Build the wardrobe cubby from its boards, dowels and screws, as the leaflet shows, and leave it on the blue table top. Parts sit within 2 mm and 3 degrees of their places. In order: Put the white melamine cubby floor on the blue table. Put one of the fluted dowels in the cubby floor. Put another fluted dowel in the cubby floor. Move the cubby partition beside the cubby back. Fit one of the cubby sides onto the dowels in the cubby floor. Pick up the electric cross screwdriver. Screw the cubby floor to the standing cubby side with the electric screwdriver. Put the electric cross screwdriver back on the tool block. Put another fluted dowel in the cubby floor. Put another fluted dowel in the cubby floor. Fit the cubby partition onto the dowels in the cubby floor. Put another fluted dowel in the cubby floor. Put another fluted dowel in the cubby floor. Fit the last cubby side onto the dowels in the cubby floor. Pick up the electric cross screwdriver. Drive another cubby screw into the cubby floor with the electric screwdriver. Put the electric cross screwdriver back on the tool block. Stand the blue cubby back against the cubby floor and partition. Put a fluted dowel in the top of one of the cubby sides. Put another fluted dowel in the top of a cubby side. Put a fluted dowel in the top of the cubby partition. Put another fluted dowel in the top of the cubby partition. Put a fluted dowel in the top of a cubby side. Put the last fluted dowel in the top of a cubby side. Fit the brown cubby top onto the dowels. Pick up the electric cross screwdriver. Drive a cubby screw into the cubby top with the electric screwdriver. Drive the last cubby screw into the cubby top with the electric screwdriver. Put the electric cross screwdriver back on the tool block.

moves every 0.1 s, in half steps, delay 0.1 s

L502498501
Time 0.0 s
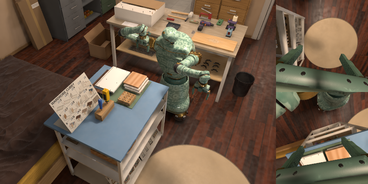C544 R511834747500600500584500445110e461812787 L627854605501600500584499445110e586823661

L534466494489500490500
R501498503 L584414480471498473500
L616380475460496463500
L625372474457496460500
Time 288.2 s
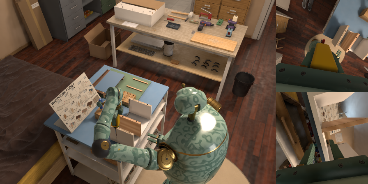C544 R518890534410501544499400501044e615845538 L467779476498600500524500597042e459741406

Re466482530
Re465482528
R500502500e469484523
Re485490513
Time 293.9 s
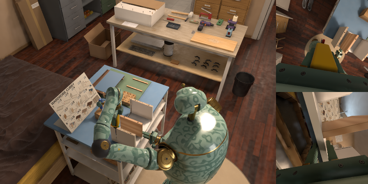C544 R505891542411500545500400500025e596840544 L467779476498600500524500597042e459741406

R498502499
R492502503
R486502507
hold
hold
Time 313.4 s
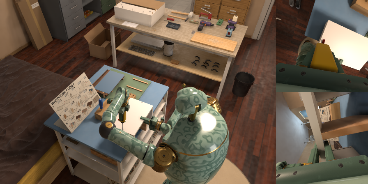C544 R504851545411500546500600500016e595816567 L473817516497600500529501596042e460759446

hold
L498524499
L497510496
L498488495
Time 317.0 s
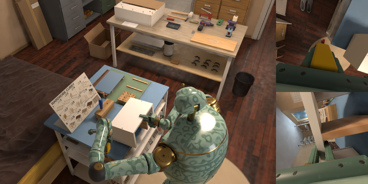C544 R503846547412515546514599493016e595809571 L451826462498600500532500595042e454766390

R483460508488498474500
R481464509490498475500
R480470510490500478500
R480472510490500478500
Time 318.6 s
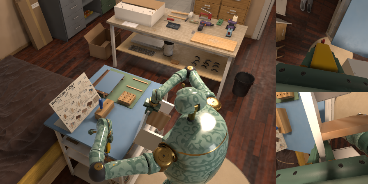C544 R516830538471595508592530476016e589768576 L451826462498600501532500595042e454766390

R505496494501456487500e495496497
R503494495501456489500e495496497
R505494494503456488500
R505494494505456489500
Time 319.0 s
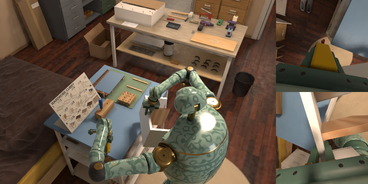C544 R516831537478597497597522513016e589770577 L451826462498600501532500595042e454766390

R503492495507454490500
R503492495510454489500
R504494495510456489500
R504492497511456492500
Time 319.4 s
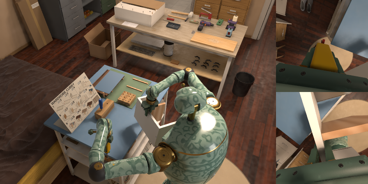C544 R517831536488599493586514550016e586772576 L451826462498600500532500595042e454766390

R504492497511456492500
R504492497511454490500
R502492496513454491500
R501492498514456493500
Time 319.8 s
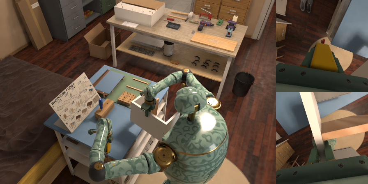C544 R517831535496600495562507579016e581773574 L451826462498600500532500595042e454766390

R501492498515454496500
R503492499515454496500
R500490500517456497500
R498490499516456499500
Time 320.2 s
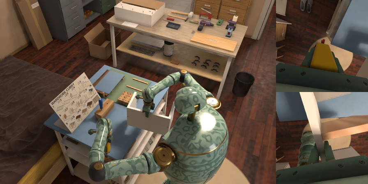C544 R517831535499600502527499596016e578774573 L451826462498600500532500595042e454766390

R499492497517454501500
R499492497518454500500
R499490497518454500500
R496490498516454503500
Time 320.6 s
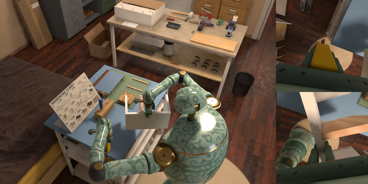C544 R516831535498600510490490599016e576776572 L451826462498600500532500595042e454766390

R496490498515456505500
R498490499514456507500
R497490496515456509500
R496490494515456511500
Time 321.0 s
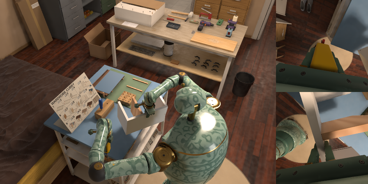C544 R515831534490598515454483587016e576779572 L451826462498600500532500595042e454766390

R496490494515456511500
R497490496515454511500
R497500496515458516500
R495518496518462522500
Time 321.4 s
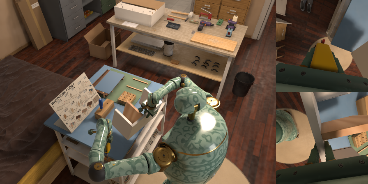C544 R513831533477596516423472558016e581787573 L451826462498600501532500595042e454766390

R497548496523474531500
R501576498523490540500
R503592499521498545500
R505592498523500546500
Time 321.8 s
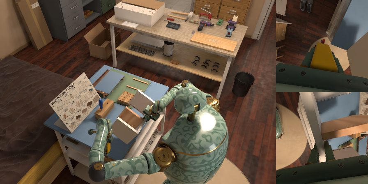C544 R512843533456587522422451539016e587801572 L451826462498600501532500595042e454766390

R506580496523502546500
R504562495521502545500
R502548496521500545500
R499540497520500542500
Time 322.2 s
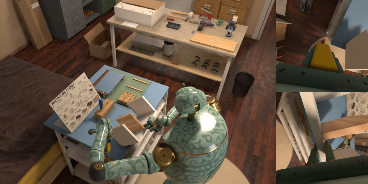C544 R512865534431564535443423529016e599819565 L451826462498600501532500595042e454766390

R496538500517500539500
R490538502518500537500
R486542502518500537500
R482544505516500536500
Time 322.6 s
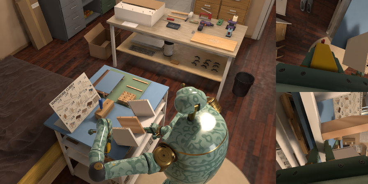C544 R509875535418538542466408517016e600828559 L451826462498600500532500595042e454766390

R480542506515500534500
R480536506513500528500
R482530505511500523500
R485524504509500519500
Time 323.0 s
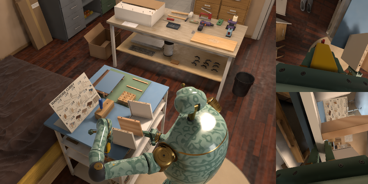C544 R505883537412517544485402508016e597834552 L451826462498600500532500595042e454766390

R485522504509502518500
R484522506509502518500
R489518506507500512500
R497512501
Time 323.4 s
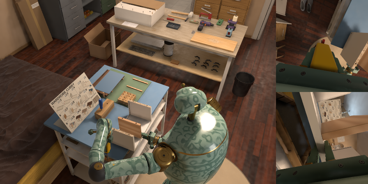C544 R501889539411503545498400502016e593839543 L451826462498600500532500595042e454766390

R503508499
hold
hold
hold
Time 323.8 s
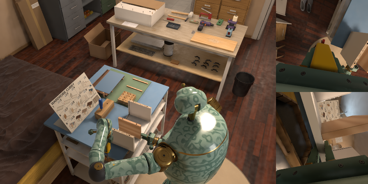C544 R500891539411500545500400500016e591840541 L451826462498600501532500595042e454766390

hold
hold
hold
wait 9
R501506498500500500518
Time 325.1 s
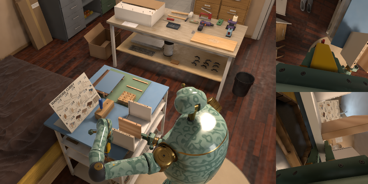C544 R501891539411500545500400500016e592840541 L451826462498600501532500595042e454766390

hold
hold
hold
R504502500
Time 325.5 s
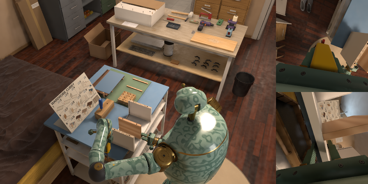C544 R501891539411500545500400501034e591840541 L451826462498600501532500595042e454766390

R519502491
R534502483
R541502479
R540502481502500501466
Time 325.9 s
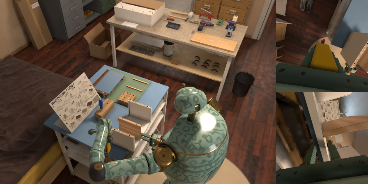C544 R506891536411501545500400500034e594841542 L451826462498600501532500595042e454766390

R523498489
R508496497
R501496498
R497496501
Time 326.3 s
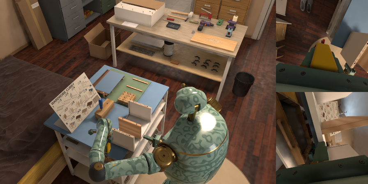C544 R510890534411500545500400500000e599841542 L451826462498600501532500595042e454766390

R490498507
R482502509
R475502510
R474502512
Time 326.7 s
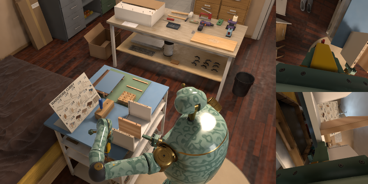C544 R507890536411500545500400500000e597841543 L451826462498600501532500595042e454766390

R474502514 L500500500
R474502512e479492508
R474502512
R476502513
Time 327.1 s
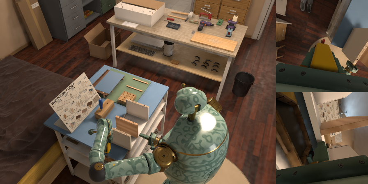C544 R502890538411500545500400500000e593840542 L451826462498600501532500595042e454766390

R476502513
R477502511
R486502507
R495502502
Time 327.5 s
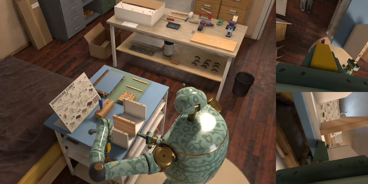C544 R497890541411500545500400500000e589839542 L451826462498600501532500595042e454766390

hold
hold
R526488488 L485472528500502500500
R557472482497502501500 L469448556500504500500
R578470512489506499500 L462446577500506500500
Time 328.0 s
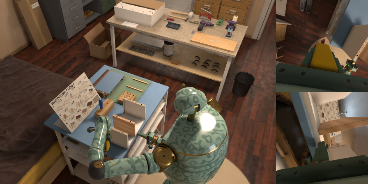C544 R503887539411501546500400501000e594839545 L447820468499600500533500594042e453763396

R584468548484508501500 L457454586501506503500
R584470579479512503500e581454567 L452458588501506503500
R584474599472514502500e582442565 L452460588502506501500
R585474606471516502500e586434558 L452460588502506501500
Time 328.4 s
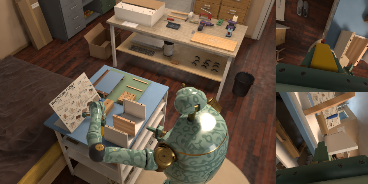C544 R519880551414507551501401515000e607833555 L438812485499600500537500593042e452758411

R588476605470518503500e585432549 L453460586501506503500
R586476604468524507500e582434536 L454460584501506503500
R585476602463528507500e577434525 L456464579501506503500
R585476602462534511500e573432519 L473476549501504503500
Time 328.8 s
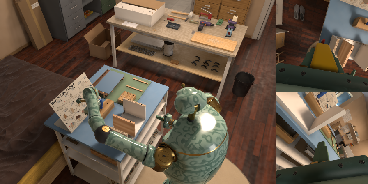C544 R538874574423518561509408538000e626819565 L428803505499600501542500591042e457754435

R588476605459540516500 L491492515
R586474604458546520500
R585474602458550524500
R579478596460552528500
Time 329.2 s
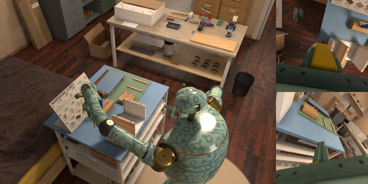C544 R558868597441531575536427559000e641805567 L425801509498600501543500590042e461754445

R571482589463552531500
R563482583466554535500
R557482577470554537500
R552484573473552538500
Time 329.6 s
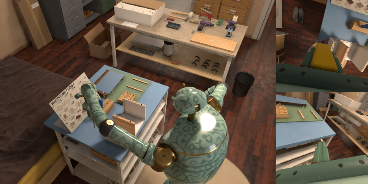C544 R573863616464541584575459552000e648797567 L425801509498600501543500590042e461754445

R549486569474552541500
R543486564478554543500
R536486559479552545500
R533488557481550546500
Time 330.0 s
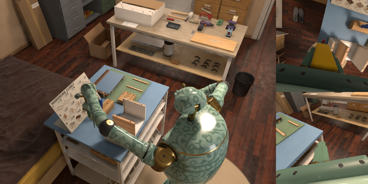C544 R583860631483548586598496521000e649793567 L425801509498600501543500590042e461754445

R529488556482552547500e492488507
R525490551484552548500
R521490550486550549500
R517492548488548550500
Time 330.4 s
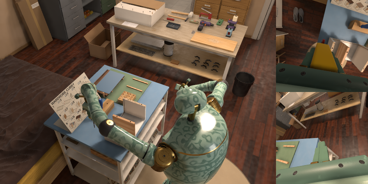C544 R590857643497556583592533481000e647792569 L425801509498600501543500590042e461754445

R516490547488548550500
R512492545490548550500
R509492542490548550500
R505492540491548551500
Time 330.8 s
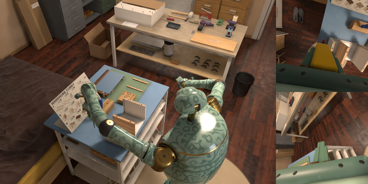C544 R593855654504563577559561447000e644793570 L425801509498600501543500590042e461754445

R501494540493548552500
R499494539493548552500
R500494538494546550500
R500496524496528531500
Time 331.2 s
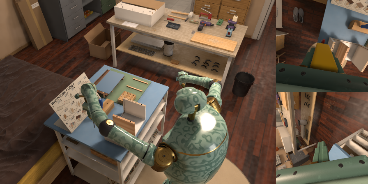C544 R593853664505570571502571430000e636797572 L425801509498600501543500590042e461754445

R499498506499508511500
hold
R503502499500500500500
hold
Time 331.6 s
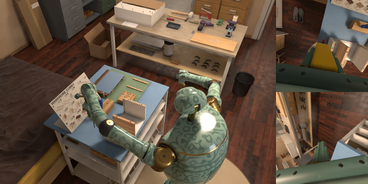C544 R593853665504571571495571430000e636797573 L425801509498600501543500590042e461754445

hold
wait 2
L504498497
R504500500
L504498497
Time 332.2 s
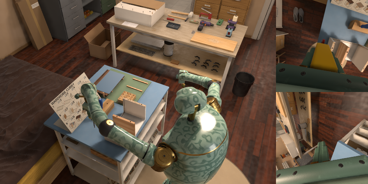C544 R593853665504571571495571429000e636797573 L426801509498600501543500590042e461754444

hold
R501502498
hold
hold
B501498500
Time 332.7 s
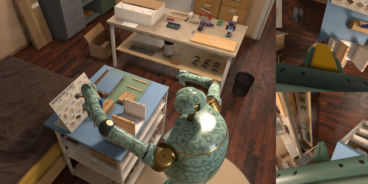C544 R593853665504571571495571429000e636797573 L426801509498600501543500590042e461753444

B504496500
B507493499
B509490499
B510487499
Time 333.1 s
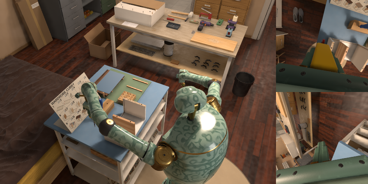C544 R593853668504571571495571430000e636797577 L426801512498600501543500590042e461753448

B512484498
B515482498
B517480498
B519478498
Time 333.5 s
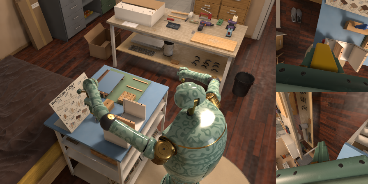C544 R595852676504571571495571430000e637797583 L427801521498600501543500590042e461753456

B521477498
B522475498
B522473497
B523472497
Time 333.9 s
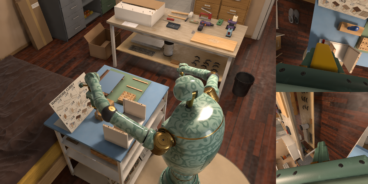C544 R597853690505571571494571430000e638797597 L427801535498600501544500590042e462753471

B525471497
R500502500 B525471497
B525471497
B525470497
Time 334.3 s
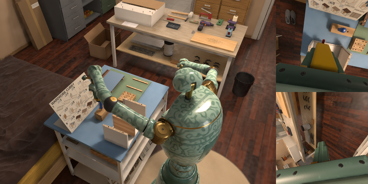C544 R600853706505571570494571430000e640797613 L429801554498600501545500589042e463753488

B525470498
B525471498
B524472497
B523473497
